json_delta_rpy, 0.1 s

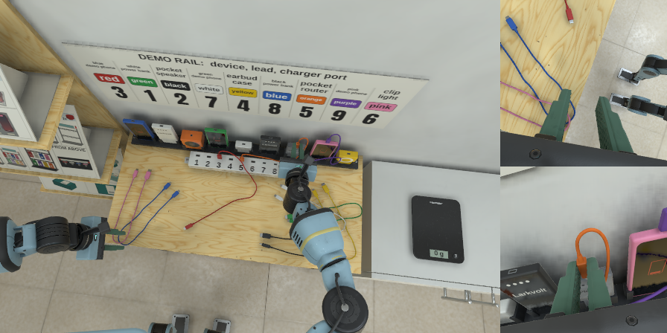R 774 -339 149, 90 0 -43, 0 -100 0, 10. L 417 159 157, 6 -40 -91, -99 -14 0, 30. Base. Camera 388 -232 1123, 30 4 -95, 12 -99 0

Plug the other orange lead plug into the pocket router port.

{"right": {"position": {"x": 4.3, "y": -0.3, "z": -2.2}, "grip": 0.00}}
